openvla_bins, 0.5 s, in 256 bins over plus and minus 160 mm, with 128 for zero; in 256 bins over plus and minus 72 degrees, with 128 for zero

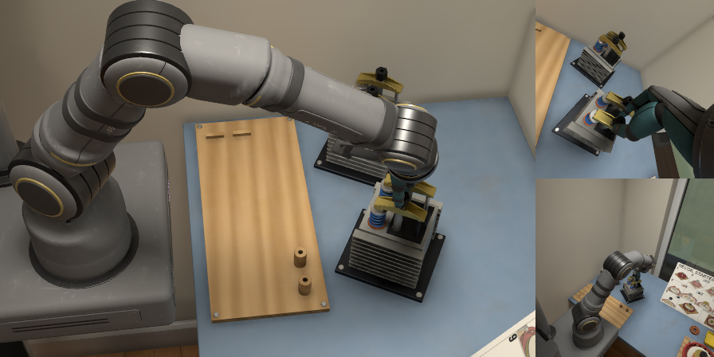R 187 22 1158, -7 72 69, 51 -57 65, 5, tips 11 26 104, 13 51 105, 6 37 55. Base. Camera 1071, 0 -64 -77

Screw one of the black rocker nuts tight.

128 129 128 128 186 197 0 128 128 128 128 128 128 128 128 127 128 128 128
